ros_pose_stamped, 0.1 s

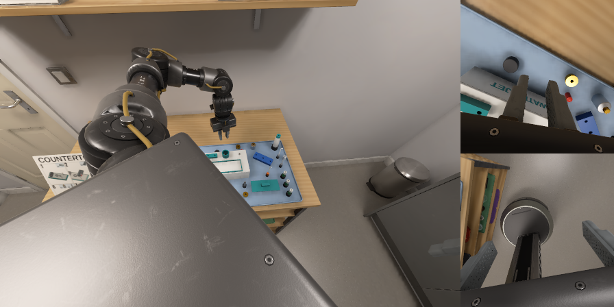R 408 -206 393, 0 0 -100, 0 -100 0, 110. L 420 518 107, 0 0 -100, 96 -30 0, 23. Base. Head 52 54. Camera 96 58 733, 37 46 -81, 78 -62 0
right_pose: {position: {x: 0.4081, y: -0.2060, z: 0.3925}, orientation: {x: 1.000, y: -0.001, z: 0.000, w: 0.000}}
right_gripper: {position: 0.1100}
left_pose: {position: {x: 0.4201, y: 0.5179, z: 0.1074}, orientation: {x: -0.805, y: -0.593, z: -0.001, w: 0.002}}
left_gripper: {position: 0.0235}
base: {forward: 0.0000, left: 0.0000, turn_left: 0.000}
head: {pan: 0.899, tilt: 0.940}

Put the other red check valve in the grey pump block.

right_pose: {position: {x: 0.4081, y: -0.2062, z: 0.3926}, orientation: {x: 1.000, y: -0.001, z: 0.000, w: 0.000}}
left_pose: {position: {x: 0.4582, y: 0.4693, z: 0.1045}, orientation: {x: -0.808, y: -0.590, z: -0.001, w: 0.002}}
base: {forward: 0.0001, left: 0.0000, turn_left: 0.000}
head: {pan: 0.898, tilt: 0.940}
